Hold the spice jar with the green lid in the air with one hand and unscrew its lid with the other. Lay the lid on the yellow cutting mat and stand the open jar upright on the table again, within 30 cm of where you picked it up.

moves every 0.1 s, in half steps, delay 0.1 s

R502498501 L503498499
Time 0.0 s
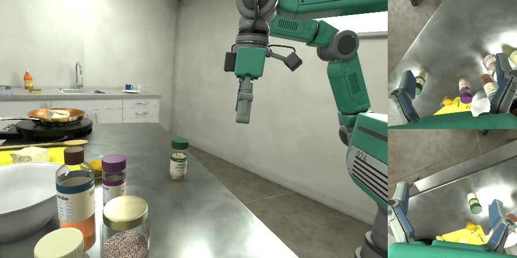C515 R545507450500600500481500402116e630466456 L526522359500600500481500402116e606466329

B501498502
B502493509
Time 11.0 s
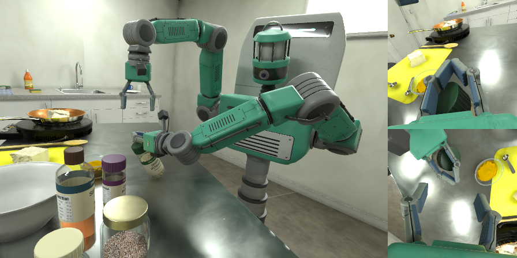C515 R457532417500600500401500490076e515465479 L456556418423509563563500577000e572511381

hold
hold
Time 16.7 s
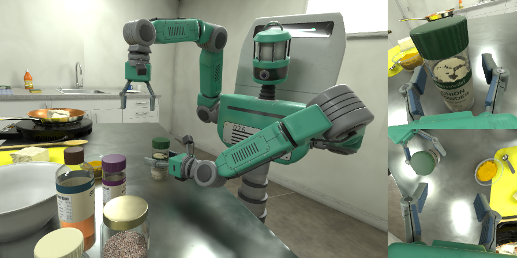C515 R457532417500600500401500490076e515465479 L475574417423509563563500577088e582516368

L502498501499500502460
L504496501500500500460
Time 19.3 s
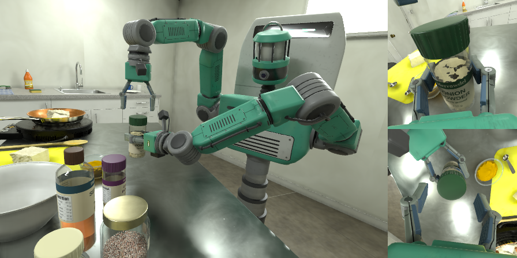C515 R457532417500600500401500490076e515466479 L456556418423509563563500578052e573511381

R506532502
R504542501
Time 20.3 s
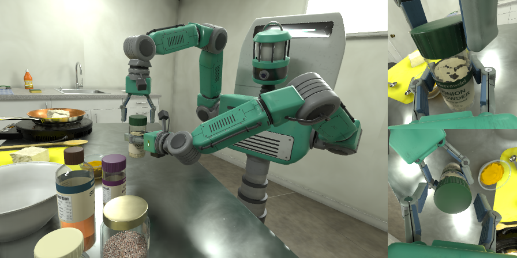C515 R458542417500600500401500490076e515467477 L456556418423509563563500578052e573511381

hold
hold
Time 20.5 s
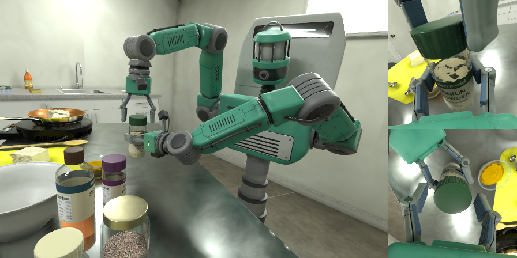C515 R458542417500600500401500490074e515466477 L456556418423509563563500578052e573511381

R503496499500500500460
R503498499500500500490
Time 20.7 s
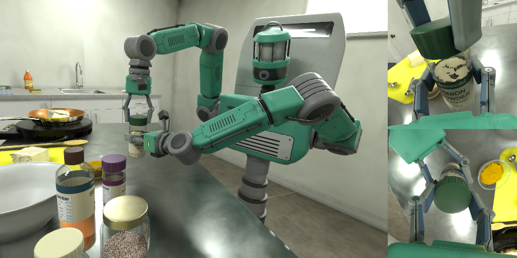C515 R458542417500600500401500490054e516466477 L456556418423509563563500578052e573511381

R504496501500500500490
R504496501500488500490
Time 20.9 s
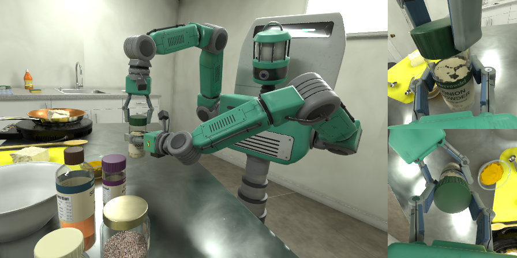C515 R458542417500600500401500490053e516467477 L456556418423509563563500578052e573511381

R504496501500466500500
R504496500500436500500
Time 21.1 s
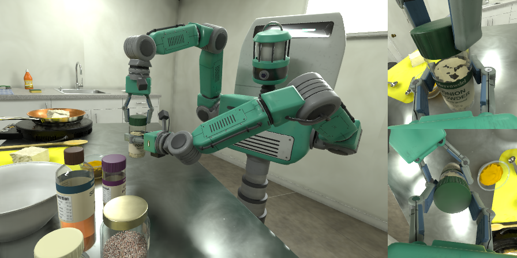C515 R458542417500600500401500485053e515466478 L456556418422509562562500579052e573511381

R504496500500408500500
R504496501500394500500
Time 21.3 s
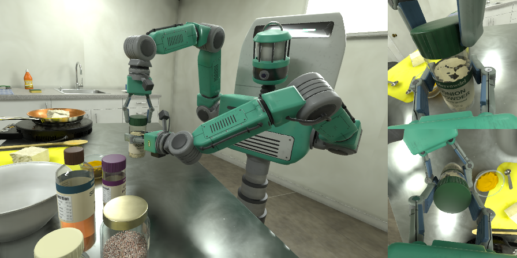C515 R458542417500600500413500451053e511465481 L456556418422509562562500578052e573511381

R504496501500392500500e435498535
R504496501500392500500
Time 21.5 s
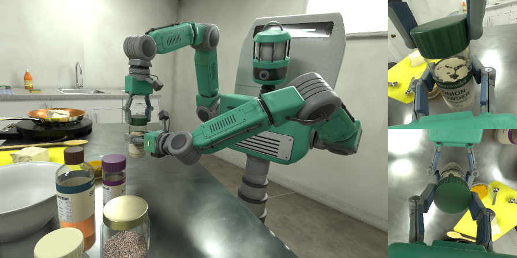C515 R458541417499600500439500421053e505464485 L456556418422508563563500578052e573511381

R504496501501392498500
R504496500501392498500
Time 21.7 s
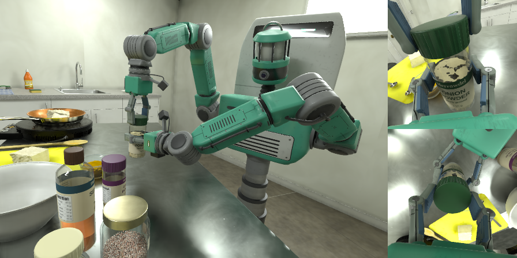C515 R458541417499600500465500406053e502464487 L456556418422508563563501578052e573511381

R504496500500392500500
R504496500500394500500
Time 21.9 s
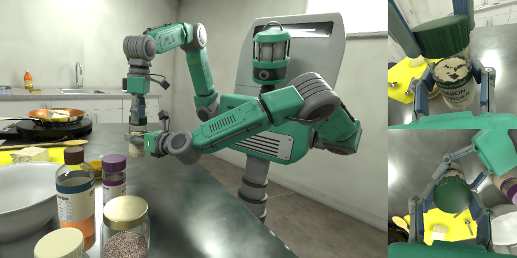C515 R458541417499600500504500400053e496465491 L456556418422509563563500578052e573511381

R504496501501394498500e436520522
R504496501501392498500
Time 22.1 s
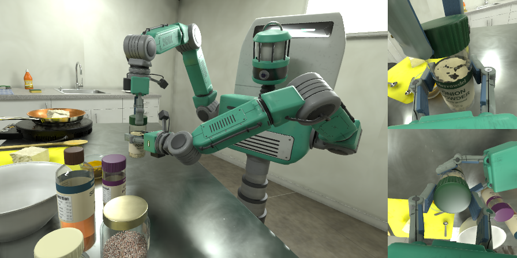C515 R458541417499600501551501414053e488467495 L456556418422508563563500578052e573511381

R504498501499392497500
R504496501498392499500
